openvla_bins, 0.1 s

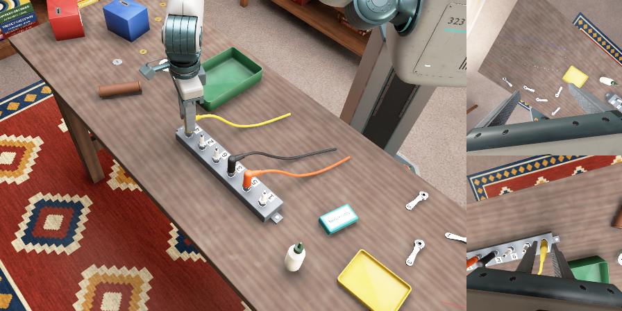R -115 -88 1029, -5 60 80, -35 -76 55, 36. L 500 155 613, -4 60 80, -100 -6 -1, 128. Camera 861, 5 -60 -80

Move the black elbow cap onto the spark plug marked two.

132 125 118 128 128 128 71 128 128 128 128 128 128 255
